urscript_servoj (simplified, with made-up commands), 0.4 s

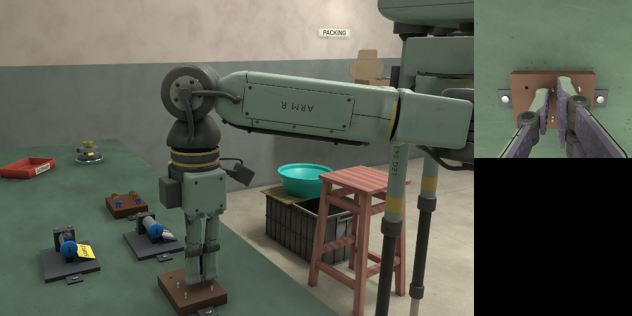R joints -28 99 85 81 82 97 145, 797 -133 859, 0 0 -100, 32 95 0, 8. Torso joints 583. Camera 1151 275 1158, -71 -66 -25, -68 73 0
servoj([-0.4846, 1.7223, 1.4777, 1.4066, 1.4370, 1.6852, 2.5317])
rq_move(238)
set_torso([0.583])

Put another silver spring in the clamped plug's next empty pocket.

servoj([-0.4852, 1.7174, 1.4823, 1.4101, 1.4418, 1.6801, 2.5296])
rq_move(236)
